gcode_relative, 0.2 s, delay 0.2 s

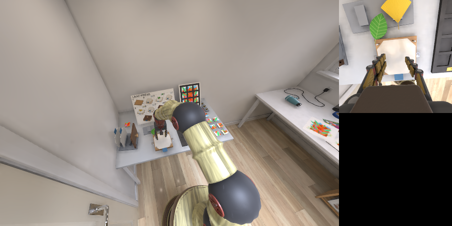R 582 226 82, 1 0 -100, 14 -99 0, 62. Base. Camera 57 189 929, 68 -4 -73, -6 -100 0

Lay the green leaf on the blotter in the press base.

G91 G1 X30.0 Y22.6 Z-3.9 A0.3 B0.3 C-6.2 S75.0
